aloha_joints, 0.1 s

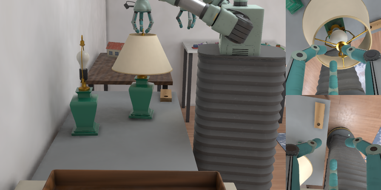R joints 151 85 -117 124 -131 153 -10, 286 -434 1171, 0 0 -100, -98 22 0, 56, tips 0 -36 146, 31 18 147, -31 18 147. L joints 116 1 -96 72 -101 113 -41, 494 -62 1188, 0 0 -100, 27 -96 0, 36, tips 0 28 146, 21 -12 147, -22 -13 147. Torso joints 414. Base. Camera 172 1752 1421, 16 -94 -30, -98 -17 1
[2.033, 0.014, -1.681, 1.254, -1.758, 1.979, -0.724, 0.25, 0.000, 0.028, 0.146, 0.021, -0.012, 0.147, -0.022, -0.013, 0.147, 2.633, 1.487, -2.044, 2.157, -2.285, 2.675, -0.166, 0.39, 0.000, -0.036, 0.146, 0.031, 0.018, 0.147, -0.031, 0.018, 0.147, 0.414, 0.000, 0.000, 0.000]

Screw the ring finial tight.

[2.027, 0.017, -1.675, 1.258, -1.768, 1.986, -0.524, 0.23, 0.000, 0.028, 0.147, 0.017, -0.010, 0.147, -0.018, -0.010, 0.147, 2.634, 1.488, -2.044, 2.158, -2.287, 2.678, -0.169, 0.39, 0.000, -0.036, 0.146, 0.032, 0.018, 0.147, -0.031, 0.018, 0.147, 0.414, 0.000, 0.000, 0.000]
